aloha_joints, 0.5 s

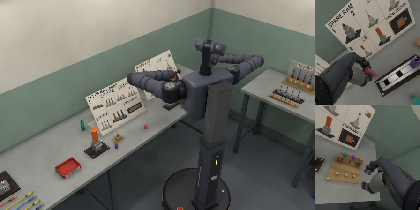R joints 81 75 -94 110 56 -51 48, 537 -362 173, 0 0 -100, 100 0 0, 31, tips 15 24 124, 23 70 125, 6 69 125, -10 40 66, -21 39 60. L joints 83 22 -102 106 46 -81 109, 517 19 135, -5 -10 -99, -97 -24 7, 14, tips 15 -33 124, 23 -62 125, 6 -62 125, -10 -42 56, -22 -41 51. Torso joints 726. Base. Camera -1287 996 1494, 72 -36 -59, -45 -89 0
[1.453, 0.378, -1.789, 1.848, 0.803, -1.415, 1.894, 0.15, 0.015, -0.033, 0.124, 0.023, -0.062, 0.125, 0.006, -0.062, 0.125, -0.010, -0.042, 0.056, -0.022, -0.041, 0.051, 1.413, 1.304, -1.636, 1.920, 0.979, -0.893, 0.839, 0.32, 0.015, 0.024, 0.124, 0.023, 0.070, 0.125, 0.006, 0.069, 0.125, -0.010, 0.040, 0.066, -0.021, 0.039, 0.060, 0.726, 0.000, 0.000, 0.000]

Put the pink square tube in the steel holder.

[1.385, 0.271, -1.821, 1.831, 0.764, -1.492, 2.056, 0.00, 0.017, -0.051, 0.117, 0.022, -0.052, 0.122, 0.006, -0.053, 0.121, -0.010, -0.042, 0.056, -0.021, -0.041, 0.051, 1.414, 1.305, -1.636, 1.921, 0.980, -0.894, 0.839, 0.32, 0.015, 0.025, 0.124, 0.024, 0.069, 0.125, 0.006, 0.069, 0.125, -0.010, 0.040, 0.066, -0.021, 0.039, 0.060, 0.726, 0.000, 0.000, 0.001]
